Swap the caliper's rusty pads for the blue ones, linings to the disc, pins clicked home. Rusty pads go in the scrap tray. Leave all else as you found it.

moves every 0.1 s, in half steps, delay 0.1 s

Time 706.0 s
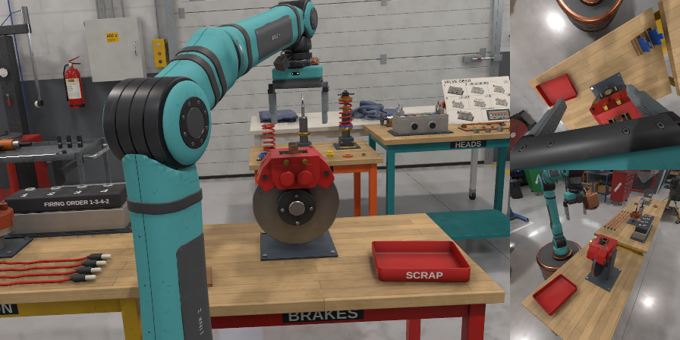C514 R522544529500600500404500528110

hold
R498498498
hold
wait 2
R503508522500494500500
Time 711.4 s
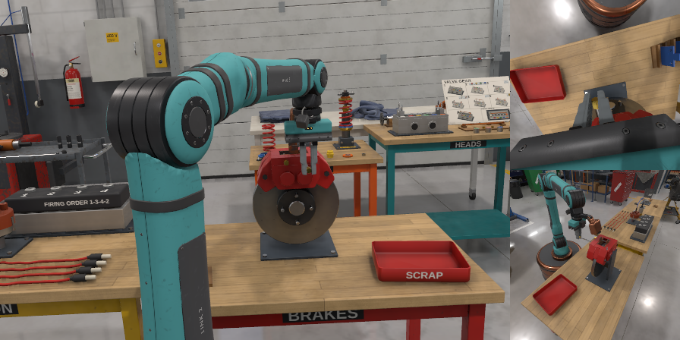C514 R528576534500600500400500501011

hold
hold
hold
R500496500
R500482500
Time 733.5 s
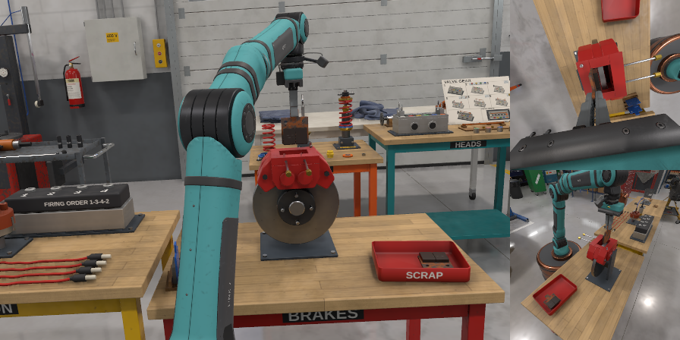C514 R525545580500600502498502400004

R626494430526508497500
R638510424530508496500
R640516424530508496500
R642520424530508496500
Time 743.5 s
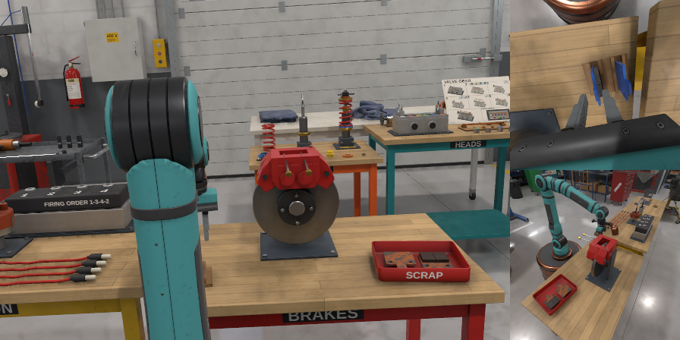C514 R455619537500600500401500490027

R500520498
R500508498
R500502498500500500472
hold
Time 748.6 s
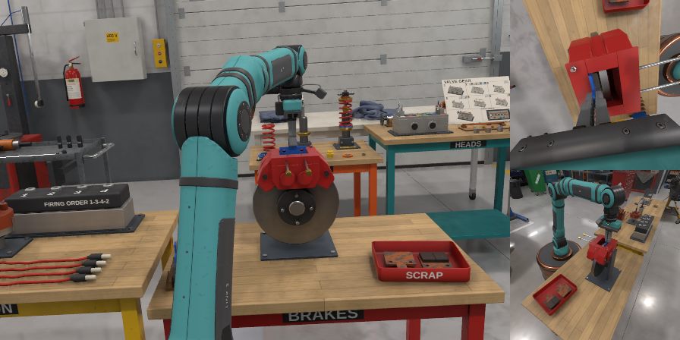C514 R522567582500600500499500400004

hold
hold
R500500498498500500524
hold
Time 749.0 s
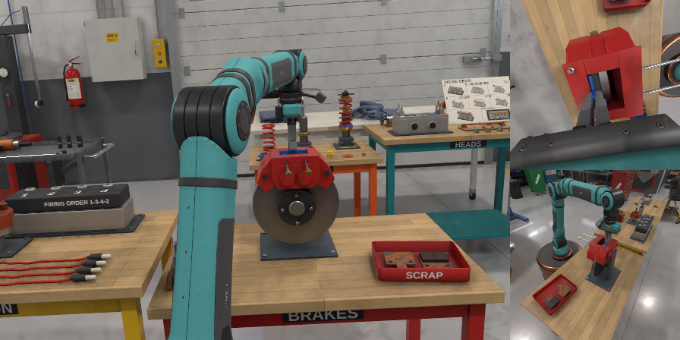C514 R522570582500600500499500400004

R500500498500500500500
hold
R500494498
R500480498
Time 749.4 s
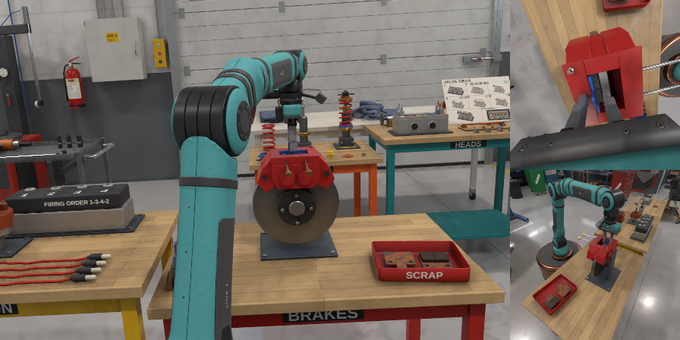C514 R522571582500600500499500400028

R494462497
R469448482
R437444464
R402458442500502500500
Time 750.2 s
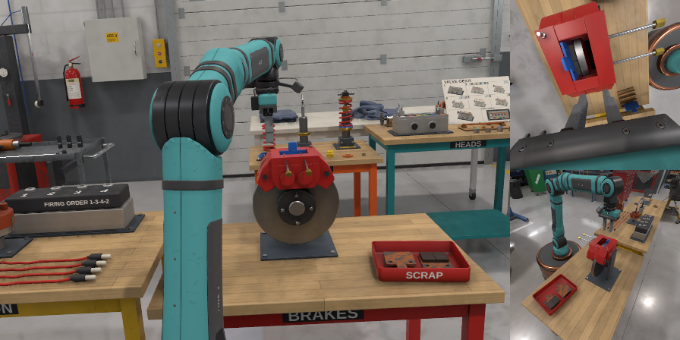C514 R502562571500600500496500400028

R374568427500556502500
R380582430500568502500
R385590432500576502500
R389596433500582502500
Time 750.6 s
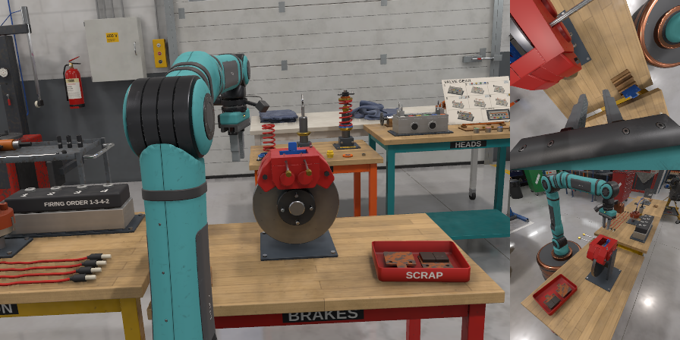C514 R481573559500600500467500406028

R391600435500584502500
R393602437500586500500
R393602437500586500500
R393600437502586500500
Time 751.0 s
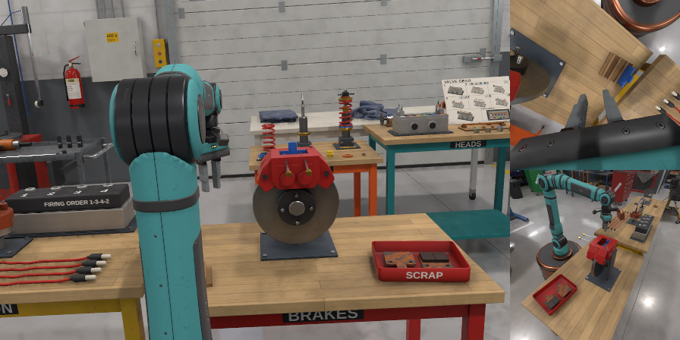C514 R465587549500600500431500427028

R397598438502582502500
R415582446502570502500
R434564460500554502500
R461538475500534502500
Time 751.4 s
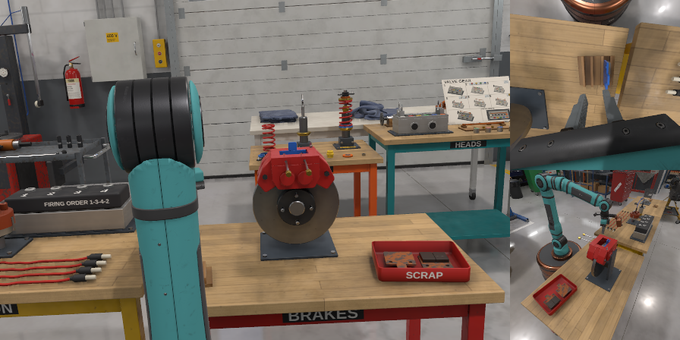C514 R445606538501600500404501473028

hold
R493502495
R498498498500502500500
hold
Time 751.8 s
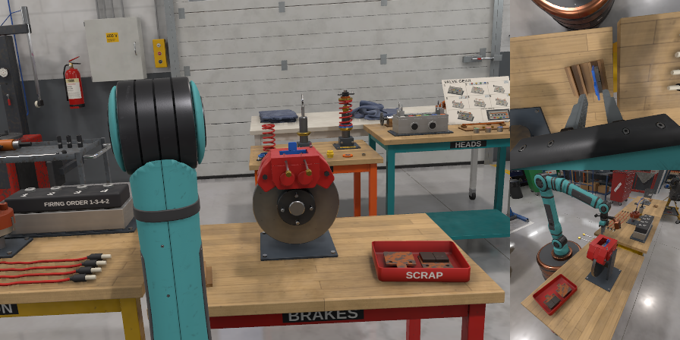C514 R440611535500600500401500488028

R500498498
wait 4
R502498498
R504498498
hold
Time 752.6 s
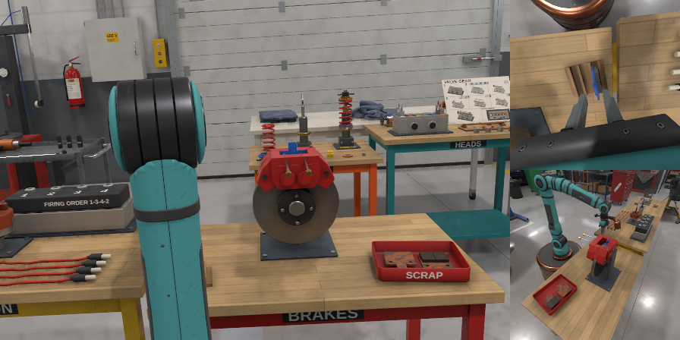C514 R440612535500600500401500488028

hold
hold
R500522500
R498548500500502500500
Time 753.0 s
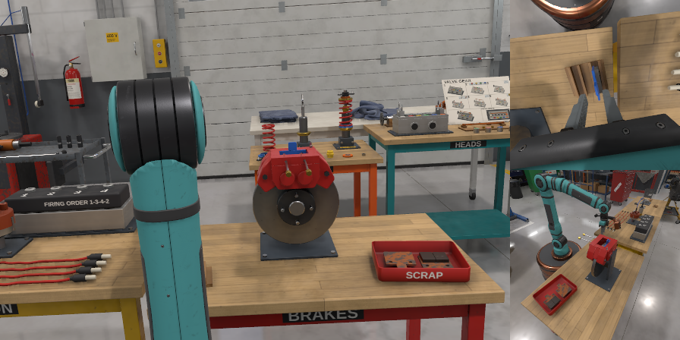C514 R440612535500600500401500488028

R498560500
R498554500
R500534498
R500520498
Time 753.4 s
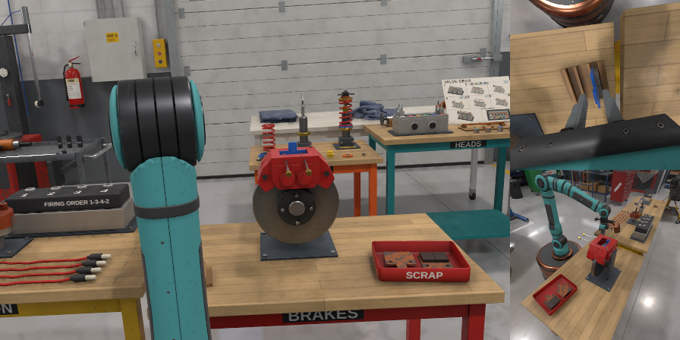C514 R440621536500600500401500489028

hold
R500500498502502500472
hold
hold
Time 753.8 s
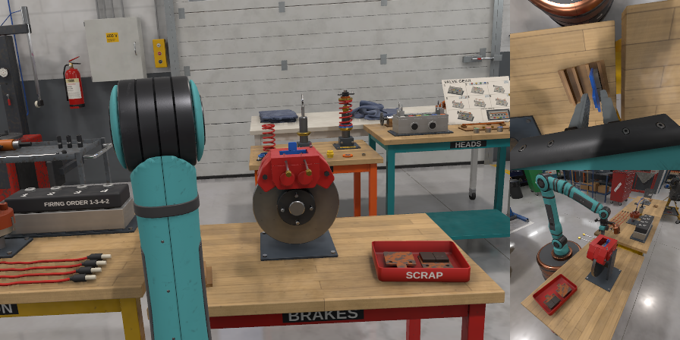C514 R440623535500600500401500489020

hold
R502494500
R502468500
R504438499500502500500
R517400504500512502500
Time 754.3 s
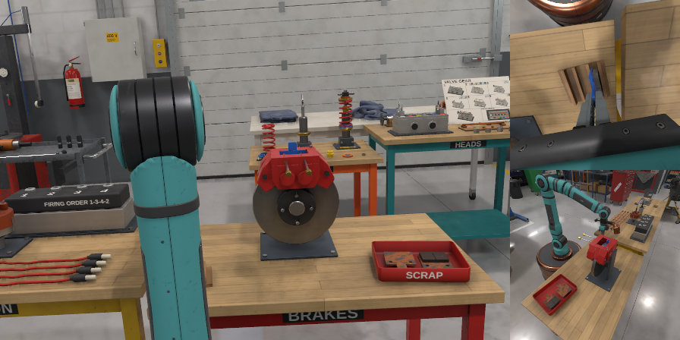C514 R440622536500600500401500490004

R534376510500524502500
R555362521500540500500
R572356529500554500500
R583356534500562500500
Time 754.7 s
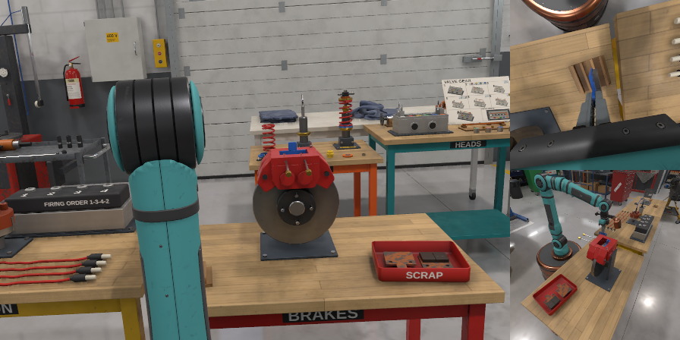C514 R444604537500600500400500501004

R587354535500566500500
R589354535500566498500
R589356535500566498500
R594360539500568498500
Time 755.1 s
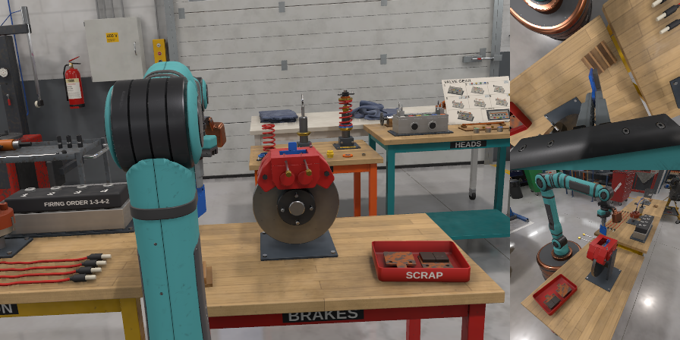C514 R456583543499600500406499533004

R598362540500568498500
R606372543500570498500
R615384548500572500500
R628404552500572500500
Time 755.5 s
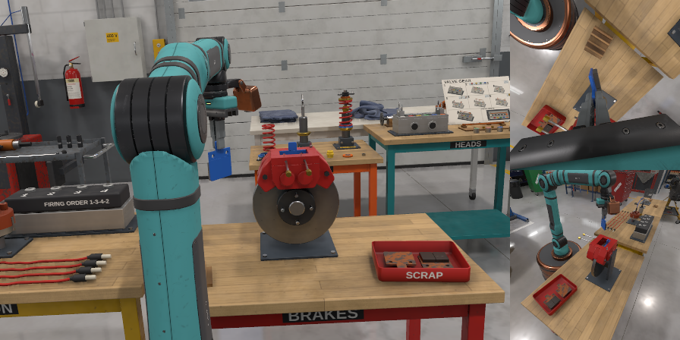C514 R474557550500600500429500570004

R638422557500572500500
R649448562500570498500
R653468563500568498500
R649488562500564498500
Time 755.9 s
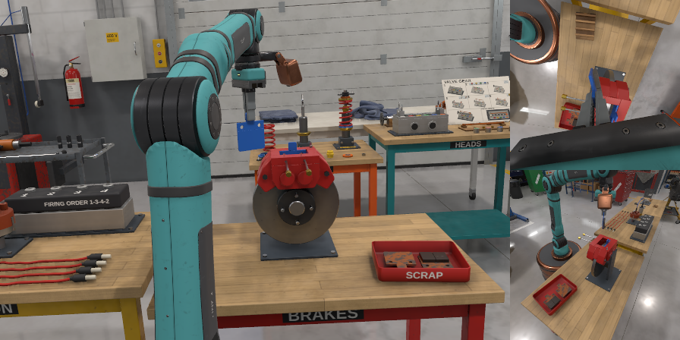C514 R496543560499600500463500593004

R634504556500558500500
R596526540500542500500
R557542523500524500500
R523536509500510498500
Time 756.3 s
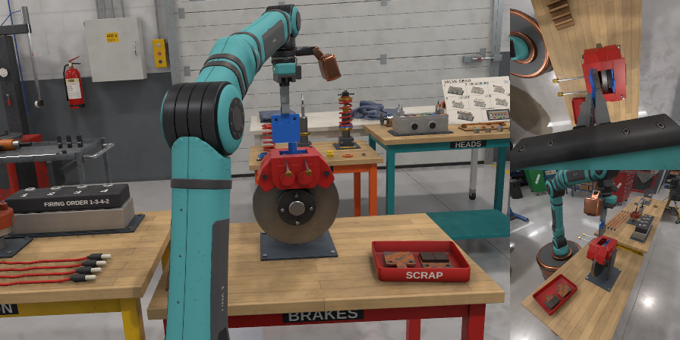C514 R517542569499600500494500600004

R508520501
hold
R500500500
hold
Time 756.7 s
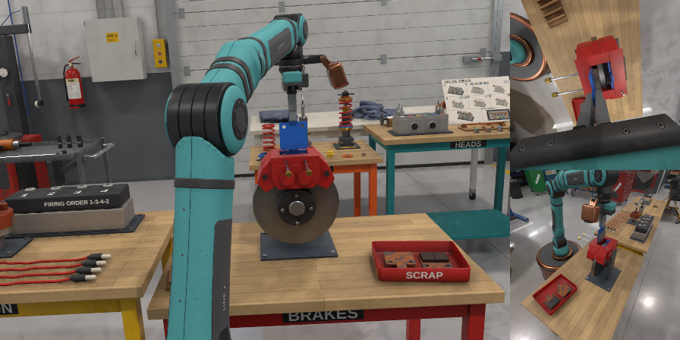C514 R522548571500600500501500600004

hold
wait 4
R496496497
hold
hold
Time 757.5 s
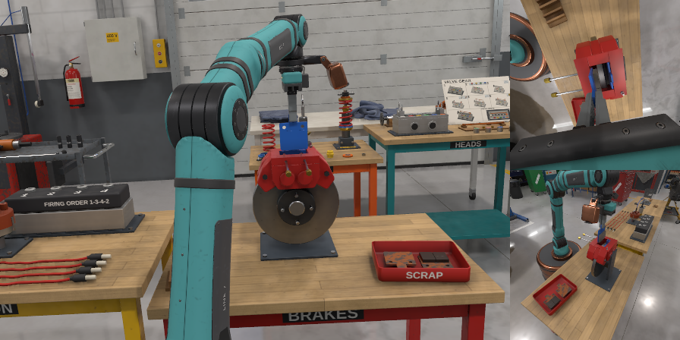C514 R522548571500600500501500600004

hold
hold
R500514498
R498532496
R497550494
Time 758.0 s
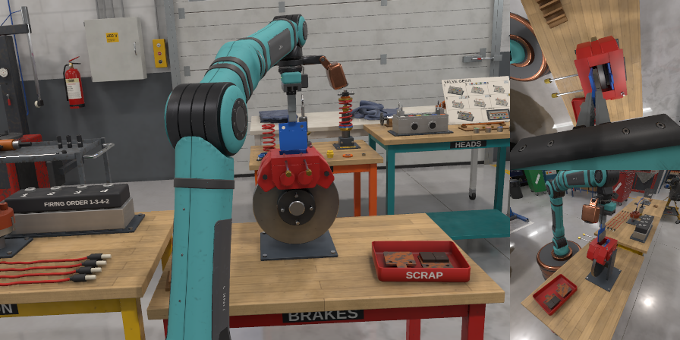C514 R521549571500600500501500600004

R499558492
R499570494
R499578496
R498572498
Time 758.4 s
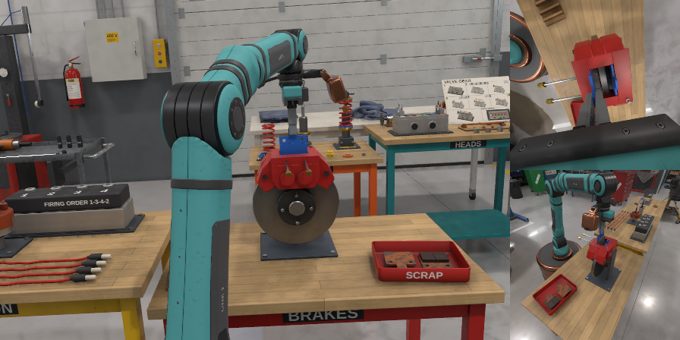C514 R521557570500600500501500600004

R498556498
R498532498
hold
hold
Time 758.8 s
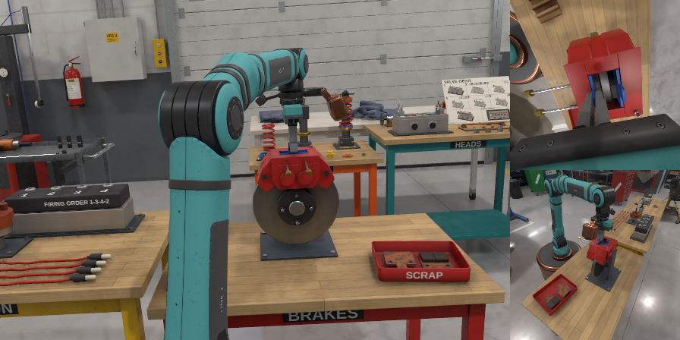C514 R521570570500600500501500600004

hold
R500500498500500500526
hold
hold
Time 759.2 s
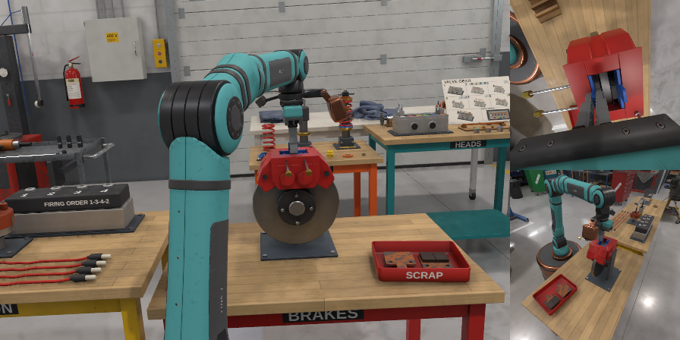C514 R521570570500600500501500600017

hold
R498488498
R498472498
R500456488502486500500
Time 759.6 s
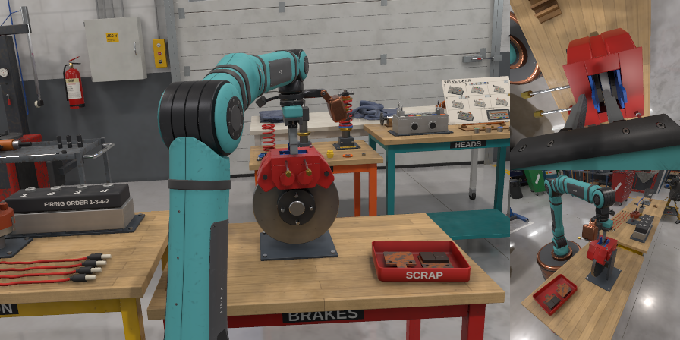C514 R521570570500600500501500600030

R504448467502462500500
R509458444504434499500
R511478426504414499500
R512498418504402498500
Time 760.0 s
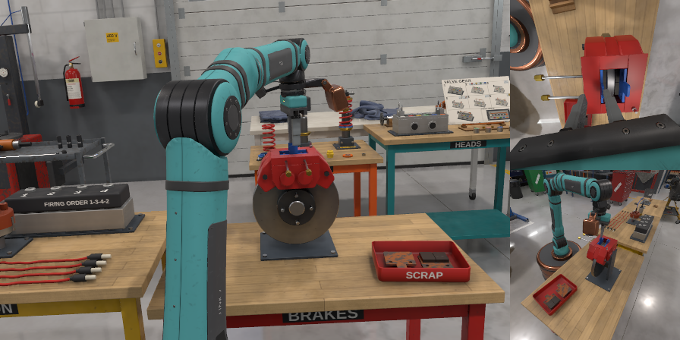C514 R522563566500600501483499599030

R513510414504396498500
R513512414503394496500
R513512412503392496500
R513512414505394495500
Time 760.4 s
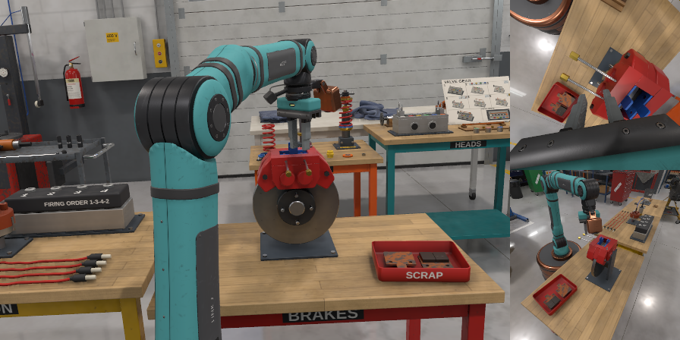C514 R525564551500600503426498567030

R512514416505396495500
R511522426503410496500
R507536443501430496500
R505552463502454498500
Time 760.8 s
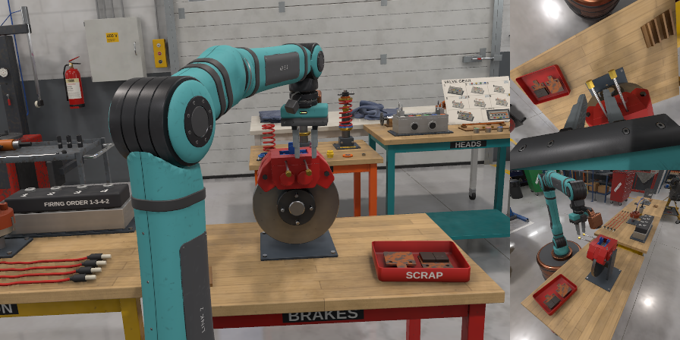C514 R527567539500600506402499521030

R502562482
R501556492
R499536496
hold
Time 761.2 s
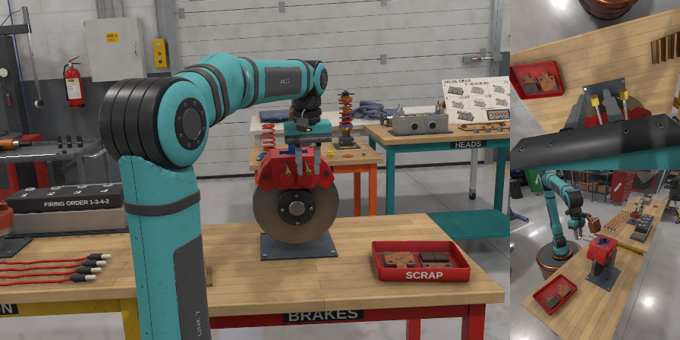C514 R527577534500600507400500501030

R498502498
hold
hold
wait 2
R500498498500500500469
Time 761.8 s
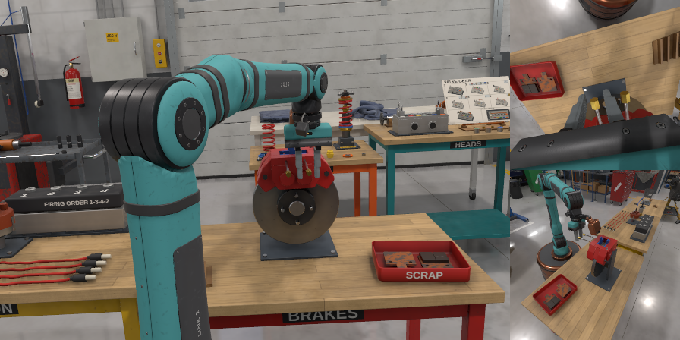C514 R527579534500600507400500501030

hold
hold
hold
R499494504496500499500
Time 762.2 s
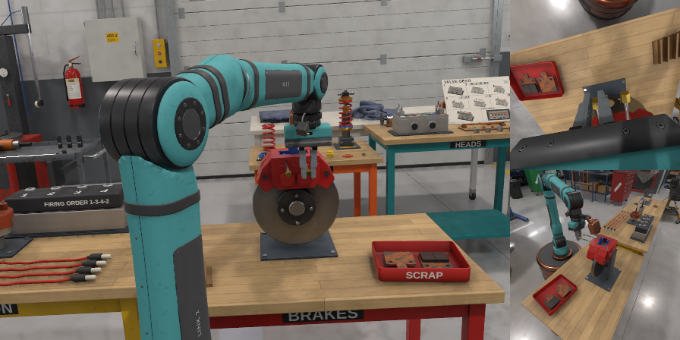C514 R527579534500600507400500501011

R498486516488500500500
R499484536486500500500
R499488557
R501492568
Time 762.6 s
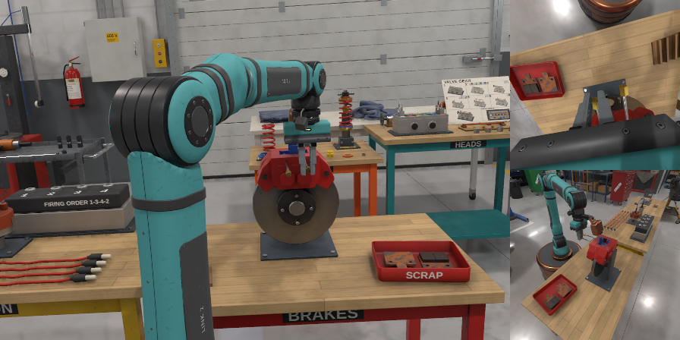C514 R527577537500600502400500501011

R499496575
R500496577
R499500573
R500500561
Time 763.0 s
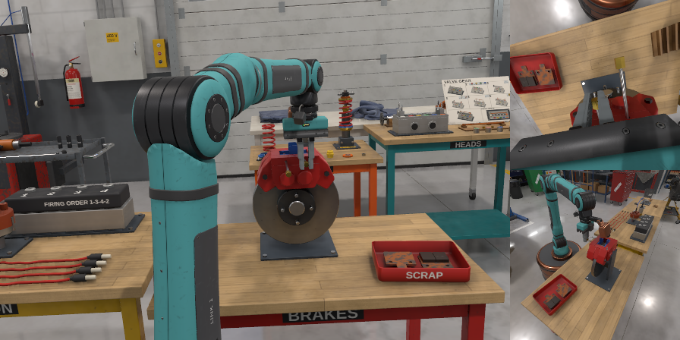C514 R528577549500600499400500501011

R498498549
R499498536
hold
hold
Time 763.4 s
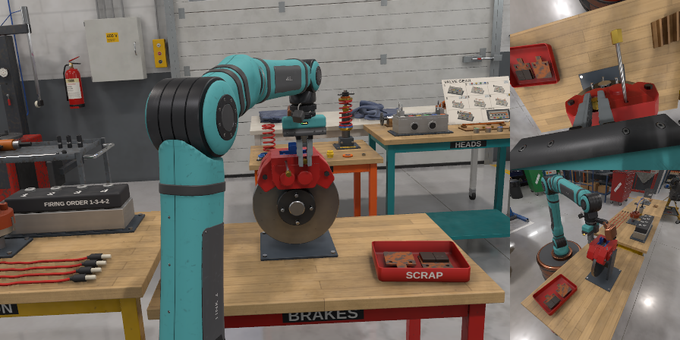C514 R528577557500600499400500501011

hold
R498498502
R498498496
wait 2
R498496496
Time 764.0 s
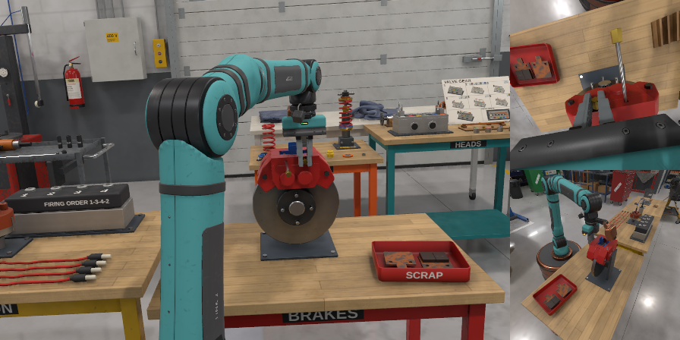C514 R528577557500600500400500502011

hold
hold
R498496496500498500518
hold
hold
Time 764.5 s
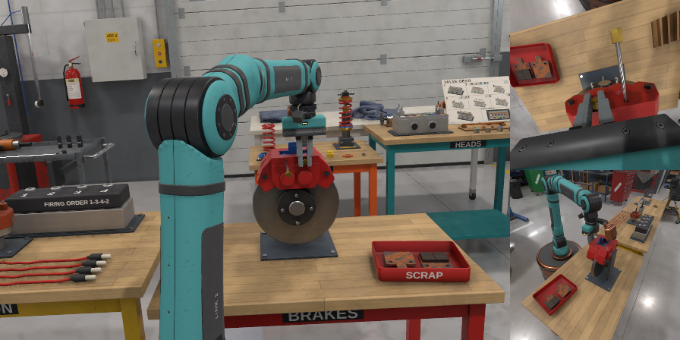C514 R528577557500600500400500501022

hold
R500490498
R500472498
R490454483502500500500
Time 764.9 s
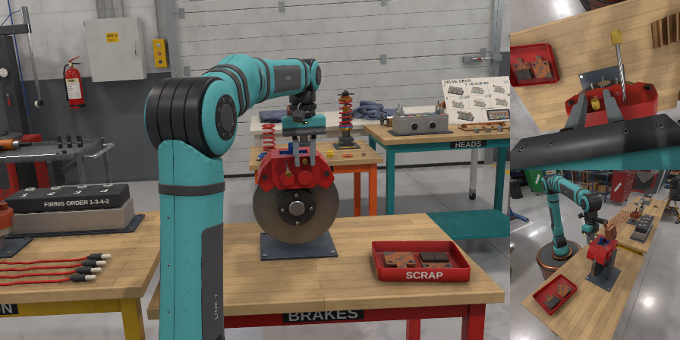C514 R528576556500600500400500501029

R474444455504500499500
R454450421508500499500
R438466393510500499500
R436494391510500501500
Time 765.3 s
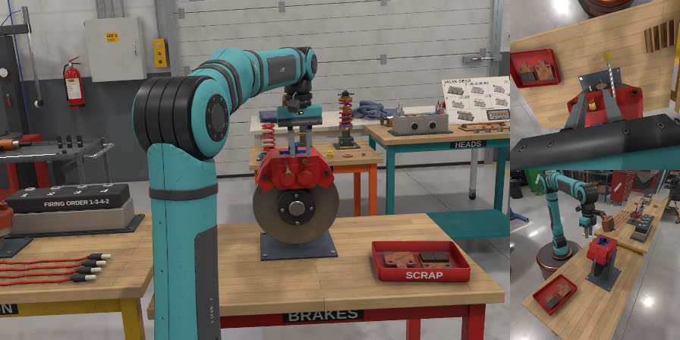C514 R524569551500600502400500501029

R449524412
R467548444504500501500
R485562474
R495556489
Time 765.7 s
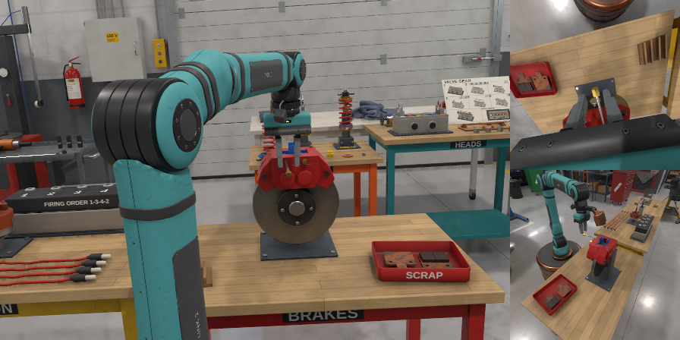C514 R515572535500600507400500501029

R499536496
hold
hold
hold
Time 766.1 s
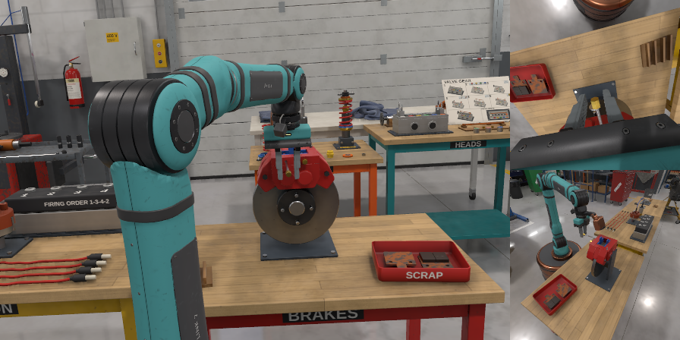C514 R515579534500600507400500501029

R498498498
hold
hold
R500498498500500500470
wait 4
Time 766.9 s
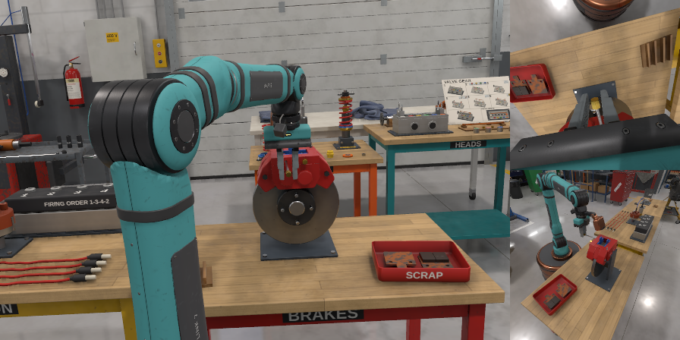C514 R515579534500600507400500501012

hold
R499494506496500499500
R498486518490502499500
R499484536486502500500
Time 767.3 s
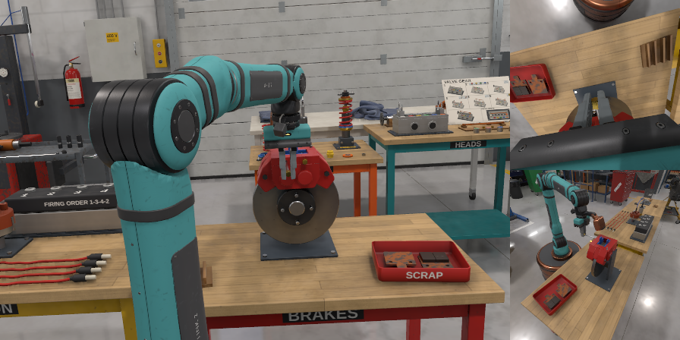C514 R515579534500600506400500501011

R501488556
R501494570
R500496577
R500498579
